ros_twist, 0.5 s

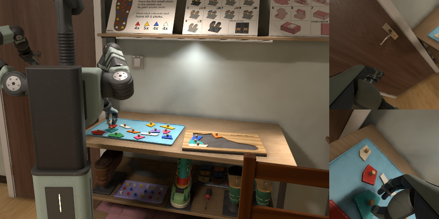R 492 -96 830, -1 -1 -100, 84 -54 -1, 22, tips 12 22 104, 20 57 105, 5 57 105, -9 34 55. L 440 300 1116, 0 0 -100, -100 0 0, 81, tips 13 10 103, 18 -89 104, 3 -89 105, -11 -90 102. Base. Camera -1144 -366 1364, 96 -2 -26, -2 -100 2

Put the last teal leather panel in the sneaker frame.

right_twist: {linear: {x: -0.002, y: 0.002, z: -0.016}, angular: {x: 0.00, y: 0.00, z: 0.00}}
right_gripper: {position: 0.022}
right_thumb: {thumb_x: 0.000, thumb_y: 0.000, thumb_z: 0.000}
right_index: {index_x: 0.000, index_y: 0.000, index_z: 0.000}
right_middle: {middle_x: 0.000, middle_y: 0.000, middle_z: 0.000}
right_ring: {ring_x: 0.000, ring_y: 0.000, ring_z: 0.000}
left_twist: {linear: {x: 0.000, y: 0.000, z: 0.000}, angular: {x: 0.00, y: 0.00, z: 0.00}}
left_gripper: {position: 0.081}
left_thumb: {thumb_x: 0.000, thumb_y: 0.000, thumb_z: 0.000}
left_index: {index_x: 0.000, index_y: 0.000, index_z: 0.000}
left_middle: {middle_x: 0.000, middle_y: 0.000, middle_z: 0.000}
left_ring: {ring_x: 0.000, ring_y: 0.000, ring_z: 0.000}
cmd_vel: {linear: {x: 0.000, y: 0.000}, angular: {z: 0.000}}
